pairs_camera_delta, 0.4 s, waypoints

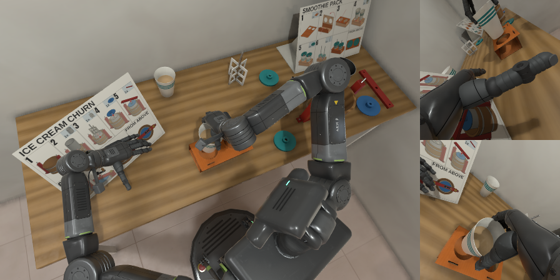R 7 -20 843, -7 42 91, -40 -84 35, 87, tips 14 -6 125, 22 98 125, 4 95 126, -12 95 122, -27 93 108. L -293 79 906, 9 30 95, -80 59 -11, 96, tips 123 -11 37, 24 -128 112, 4 -136 116, -15 -128 112, -39 -123 85. Base. Camera 949, 8 -42 -90

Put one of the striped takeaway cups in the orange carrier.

R: position x=-1 y=+10 z=+6 grip=-15 thumb thumb_x=+1 thumb_y=+18 thumb_z=+3 index index_x=-1 index_y=-15 index_z=+2 middle middle_x=+0 middle_y=-2 middle_z=+0 ring ring_x=+0 ring_y=+0 ring_z=+0 little little_x=+0 little_y=+1 little_z=-1 | L: position x=+0 y=+0 z=+0 thumb thumb_x=+1 thumb_y=+0 thumb_z=-1 index index_x=+0 index_y=+0 index_z=+0 middle middle_x=+0 middle_y=+0 middle_z=+0 ring ring_x=+0 ring_y=-1 ring_z=-1 little little_x=+0 little_y=-1 little_z=-1 | base forward=+0 left=+0 turn_left=+0.0
